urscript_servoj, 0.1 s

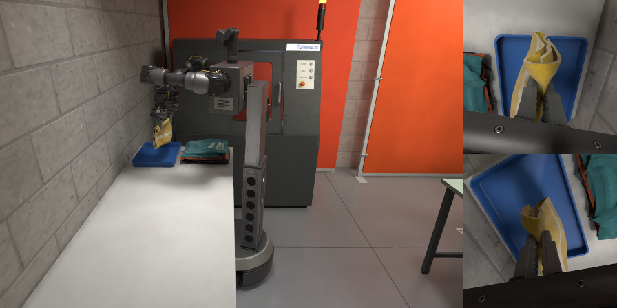R joints 98 15 -117 95 -61 -4 72, 564 -122 288, 17 3 -98, -98 -12 -18, 7. L joints 97 8 -115 95 -67 -5 94, 539 83 287, 16 4 -99, 98 13 17, 9. Torso joints 945. Base. Camera -512 1842 934, 27 -88 -39, -96 -30 1
servoj([1.7048, 0.2608, -2.0397, 1.6540, -1.0641, -0.0722, 1.2564]) # right
rq_move(238) # right
servoj([1.6880, 0.1331, -2.0005, 1.6559, -1.1753, -0.0859, 1.6441]) # left
rq_move(234) # left
set_torso([0.945])
set_base([0.000, 0.000, 0.0000])

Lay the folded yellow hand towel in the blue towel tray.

servoj([1.6836, 0.2663, -2.0580, 1.5703, -1.0133, -0.0879, 1.1365]) # right
rq_move(243) # right
servoj([1.6688, 0.0955, -2.0160, 1.5867, -1.1654, -0.1293, 1.6629]) # left
rq_move(243) # left
set_base([0.000, 0.000, -0.0002])
